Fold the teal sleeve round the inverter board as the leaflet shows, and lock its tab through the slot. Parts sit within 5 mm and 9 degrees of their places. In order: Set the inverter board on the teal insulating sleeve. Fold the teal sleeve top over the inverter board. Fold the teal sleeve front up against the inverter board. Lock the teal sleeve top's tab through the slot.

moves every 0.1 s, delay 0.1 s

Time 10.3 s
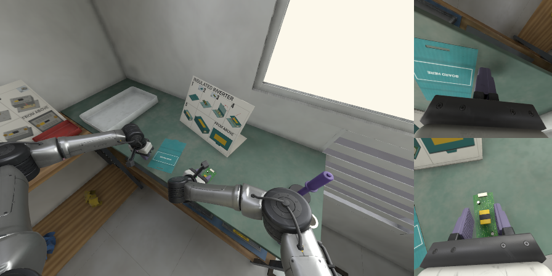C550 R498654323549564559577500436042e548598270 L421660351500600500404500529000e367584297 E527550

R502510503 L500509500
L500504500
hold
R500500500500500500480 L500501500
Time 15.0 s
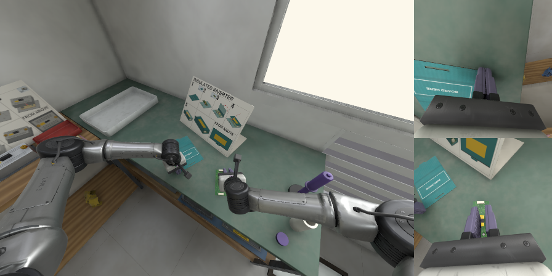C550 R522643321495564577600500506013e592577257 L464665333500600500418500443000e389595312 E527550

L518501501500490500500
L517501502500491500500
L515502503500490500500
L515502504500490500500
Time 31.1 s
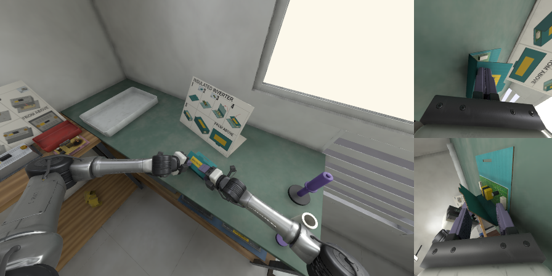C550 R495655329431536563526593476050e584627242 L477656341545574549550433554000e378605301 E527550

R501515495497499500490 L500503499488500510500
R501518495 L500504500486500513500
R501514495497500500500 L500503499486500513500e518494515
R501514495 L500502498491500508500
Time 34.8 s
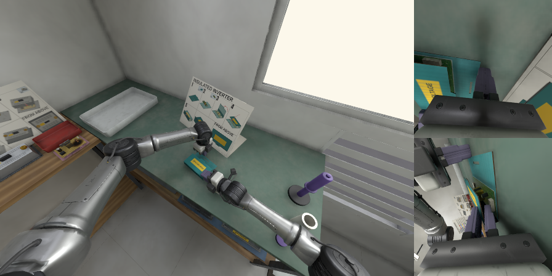C549 R496660327430535562525594475010e585627241 L495666361500600501568499574000e425607320 E527550

L497493495
L497492495
L497492494
L496493493
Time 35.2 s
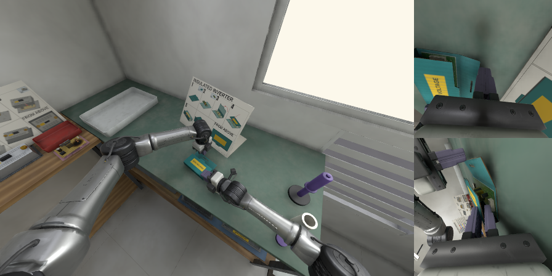C549 R496660327430535562525594475010e585627241 L495662360500600501568499574000e423606320 E527550

L495493492
L494495491
L494498491
L493500490
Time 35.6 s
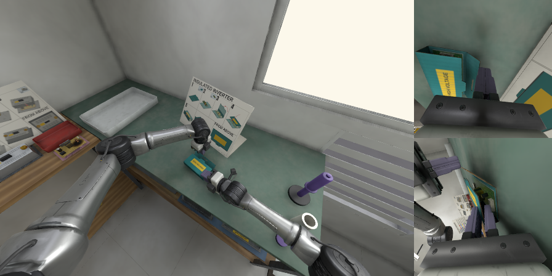C549 R496660327430535562525594475010e585627241 L493659358500600501567499574000e420604320 E527550

L492503489
L490505487
L490504488
L493502492
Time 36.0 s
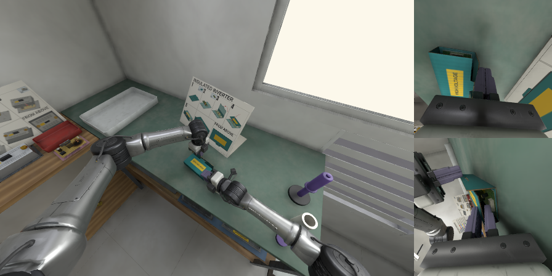C549 R496660327430535562525594475010e585627241 L491658355500600501568499574000e416604319 E527550

L498500497
L501494500e502493503
L501488500
L492488491
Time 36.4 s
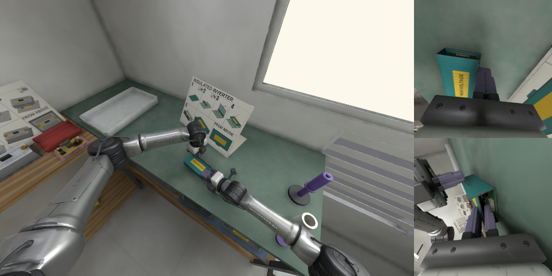C550 R496660327430535562525594475010e585627241 L489658353500600500568500574000e415603319 E527550

L483496481
L484508482
L492517490
L498513496
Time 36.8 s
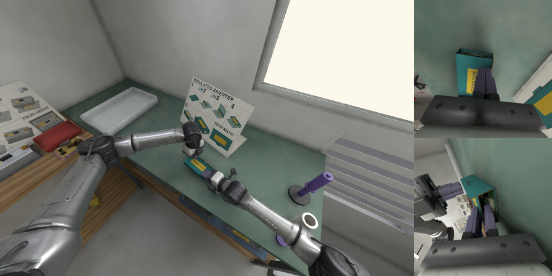C550 R496660327430535562525594475010e585627241 L484656348500600501568500574000e408602318 E527550

hold
hold
R500504499498500498500e500496503 L499503499
R500498500499500497500e500496503
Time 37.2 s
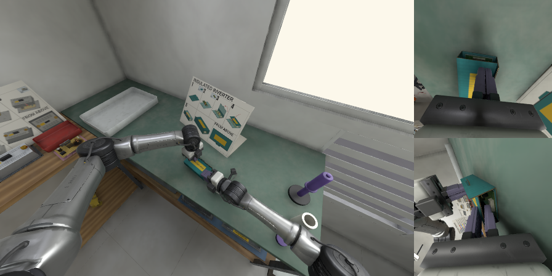C550 R496660327430535562525594475010e585627241 L483659348500600500568500574000e408603317 E527550

R501497499500500497500e501498501
R502498497
R509500491
R516500484 L500500499500500500506
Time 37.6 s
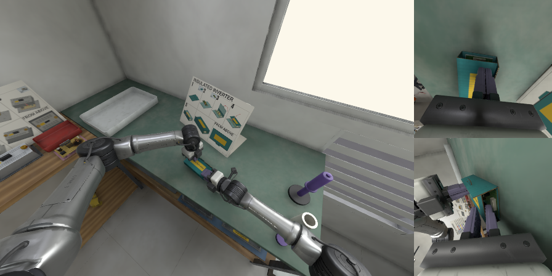C550 R497659327431537562528593475014e585627241 L483659348500600500568500574000e408603318 E527550

R521493480498500497500 L499489500502500498500
R522485479495500495519e525488488 L497475504505500496526
R520479483494500494500e526480493 L492464512508500493500
R517475486495500494536e522478496 L487460517510500491540
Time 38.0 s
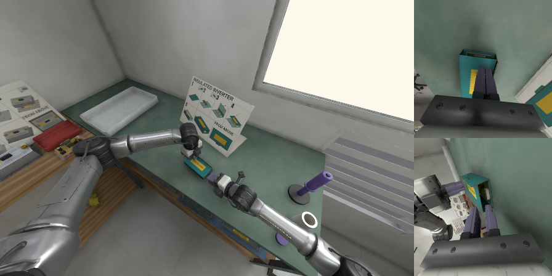C550 R505656319433542561531591472014e595625235 L483653348503600504568495573000e405601318 E527550

R512476489495499494500 L484466518512500490540
R508481491494499494500 L485476516511500490532
R504490495 L491487510507500494500
R502497499499500499500
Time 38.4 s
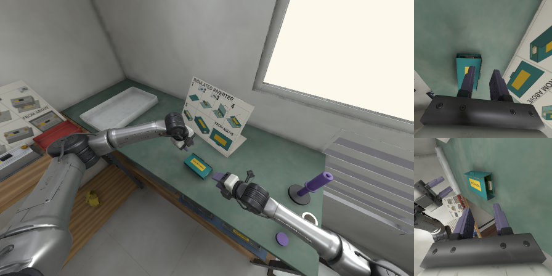C550 R511646314437553557540585465044e602616235 L477639355517596520565474571036e393595314 E527550

hold
hold
hold
hold
